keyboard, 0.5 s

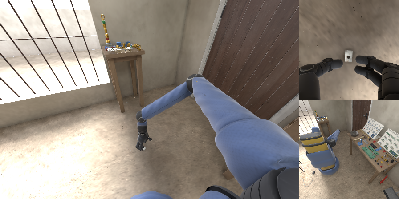R -60 910 471, -1 100 -2, -52 -2 -85, 31, tips 0 -27 159, 15 26 160, -15 26 160. Base. Head -14 38. Camera 984, 0 62 78, 100 0 0

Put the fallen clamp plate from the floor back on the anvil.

> f5
